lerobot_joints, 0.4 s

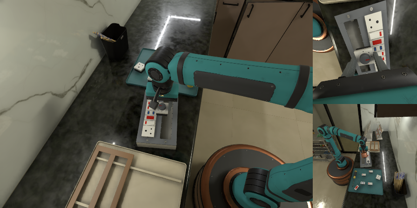R joints 25 -7 110 0 77 68, 528 -224 122, 0 -1 -100, 100 -6 0, 49. Base. Camera 513 157 692, 6 -57 -82, -100 -6 -3
{"j1.pos": 25.4, "j2.pos": -7.3, "j3.pos": 109.7, "j4.pos": -0.5, "j5.pos": 77.2, "j6.pos": 68.0, "grip.pos": 44, "forward.pos": 0.0, "left.pos": 0.0, "turn_left.pos": 0.0}

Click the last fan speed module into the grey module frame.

{"j1.pos": 17.7, "j2.pos": -11.5, "j3.pos": 114.9, "j4.pos": 0.1, "j5.pos": 76.5, "j6.pos": 74.9, "grip.pos": 35, "forward.pos": -0.1, "left.pos": -0.1, "turn_left.pos": 0.0}
